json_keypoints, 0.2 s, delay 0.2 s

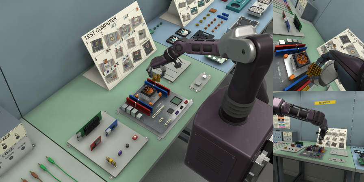R 518 -347 115, 0 1 -100, 85 53 1, 33, tips 13 16 105, 20 62 105, 5 62 105, -9 36 47, -18 35 43. Base. Camera -58 474 1043, 45 -53 -72, -76 -65 0
{"arm": {"points": [517.9, -348.3, 235.2, 495.8, -361.5, 115.0, 540.7, -333.5, 115.3], "thumb": [12.7, 16.2, 104.5], "index": [19.7, 61.6, 105.2], "middle": [5.3, 61.8, 104.7], "ring": [-8.9, 35.8, 47.2], "little": [-18.3, 34.8, 43.0]}, "base": [0.0, 0.0, 0.000]}

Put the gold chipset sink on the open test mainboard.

{"arm": {"points": [518.3, -347.9, 235.1, 502.5, -357.2, 115.0, 534.7, -337.1, 115.3], "thumb": [13.8, 34.8, 100.4], "index": [18.8, 51.9, 103.3], "middle": [5.1, 53.1, 102.3], "ring": [-9.1, 35.9, 46.8], "little": [-18.0, 34.8, 43.2]}, "base": [-0.1, 0.1, -0.105]}
